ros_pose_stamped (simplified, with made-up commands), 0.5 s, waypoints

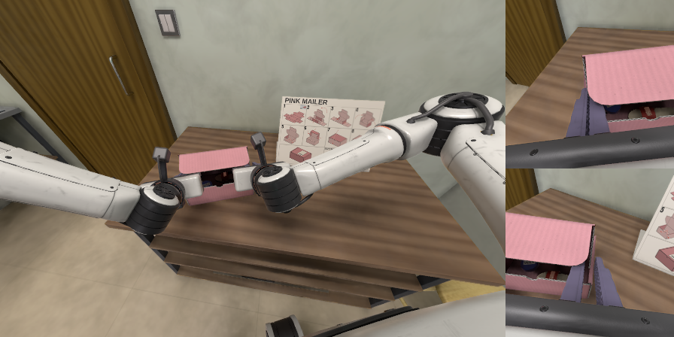R 534 -104 808, 84 0 -55, -1 -100 -2, 17. L 557 99 792, 85 0 -53, 1 -100 2, 2. Base. Head -14 43. Camera 150 -19 1166, 71 -17 -68, -24 -97 0
right_pose: {position: {x: 0.5338, y: -0.1041, z: 0.8079}, orientation: {x: -0.879, y: 0.010, z: -0.476, w: 0.006}}
right_gripper: {position: 0.0167}
left_pose: {position: {x: 0.5573, y: 0.0992, z: 0.7924}, orientation: {x: 0.876, y: 0.010, z: 0.483, w: 0.008}}
left_gripper: {position: 0.0017}
base: {forward: 0.0000, left: 0.0000, turn_left: 0.000}
head: {pan: -0.238, tilt: 0.750}

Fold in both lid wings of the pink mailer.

right_pose: {position: {x: 0.5438, y: -0.1477, z: 0.8679}, orientation: {x: -0.930, y: -0.175, z: -0.321, w: 0.042}}
right_gripper: {position: 0.0557}
left_pose: {position: {x: 0.5574, y: 0.0992, z: 0.7916}, orientation: {x: 0.877, y: 0.011, z: 0.480, w: 0.008}}
left_gripper: {position: 0.0027}
head: {pan: -0.236, tilt: 0.750}
